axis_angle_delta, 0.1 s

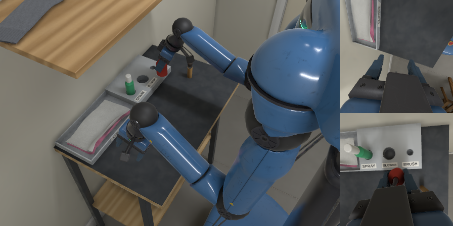R 606 -260 902, 42 4 -91, 10 -99 1, 40. L 476 166 930, 33 -1 -94, -94 2 -33, 69. Base. Camera 65 608 1794, 33 -56 -76, -88 -48 -2

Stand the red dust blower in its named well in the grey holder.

right position: 4.2 1.6 0.6; rotation: 0.14 -0.03 -0.99 4.0; gripper: 3.8
left position: 0.0 0.0 0.0
base: 0.0 0.0 0.0
